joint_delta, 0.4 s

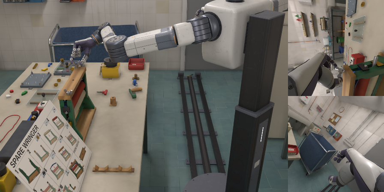R joints 84 89 -93 116 -154 34 -111, 574 -440 333, 49 -4 -87, 87 -8 50, 52, tips 15 13 124, 24 80 125, 7 80 125, -10 40 66, -22 39 59. L joints 70 47 -73 80 16 -100 34, 624 485 283, -32 70 -64, -90 -44 -3, 24, tips 15 -20 124, 15 -73 125, 7 -45 63, -10 -43 56, -22 -42 51. Torso joints 782. Base. Camera -774 1296 882, 66 -60 -45, -68 -74 -2

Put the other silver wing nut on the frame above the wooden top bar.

R500499500500500501500500t500500500i500501500m500500500r500500500l500500500 L492497499495496506507486t500493499i501507499m500500500r499500501l501501501
